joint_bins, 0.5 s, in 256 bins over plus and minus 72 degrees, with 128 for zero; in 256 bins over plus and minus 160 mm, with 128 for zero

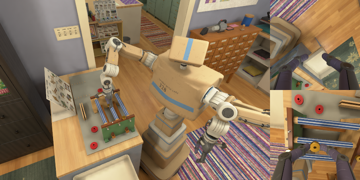R joints 126 27 -124 96 -70 28 -103, 435 -264 260, 0 0 -100, -22 -98 0, 22, tips 0 -20 145, 0 19 146. L joints 151 59 -122 135 -82 25 18, 322 356 318, 17 0 -99, 79 60 14, 34, tips 0 26 146, 0 -25 147. Torso joints 511. Base. Camera 819 395 1116, -50 -52 -69, -74 67 3

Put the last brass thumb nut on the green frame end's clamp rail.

126 106 122 111 139 138 72 14 128 128 128 128 128 128 128 128 128 128 128 128 128 70 128 128 128 128 128 128 128 128 128 128
